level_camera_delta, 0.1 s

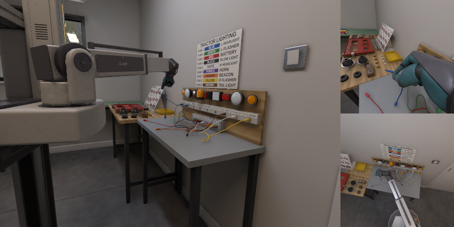R -57 25 1298, -46 85 26, 35 -10 93, 0, tips 18 48 120, 17 60 122, 7 33 71, -8 29 64, -17 31 56. Base. Camera 1074, 0 17 99, 100 -2 0

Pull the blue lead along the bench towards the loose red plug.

R501520510499499501501t502528482i505471487m500499499r500500499l501500502 B500500500
